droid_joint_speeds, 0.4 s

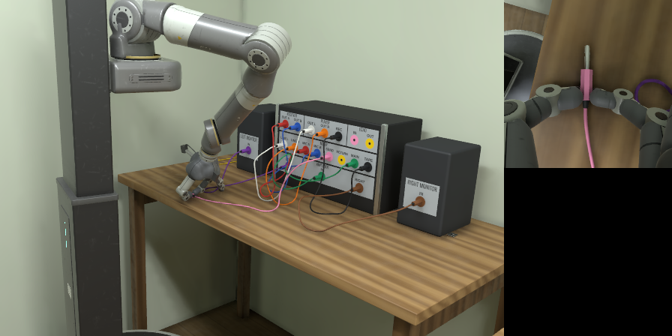R joints 55 93 31 130 -137 26 57, 271 119 8, -10 48 -87, 92 38 11, 7, tips 0 -18 158, 30 110 169, 0 12 160, -30 116 164. Torso joints 989. Camera -419 -1528 599, 47 84 -27, 88 -48 3

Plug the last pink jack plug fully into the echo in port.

[0.16, -0.29, 0.10, 0.26, 0.18, -0.03, 0.02, 1.00, 0.000, 0.002, -0.002, 0.000, -0.009, 0.008, 0.000, 0.000, 0.002, 0.000, -0.014, 0.008, 0.001]
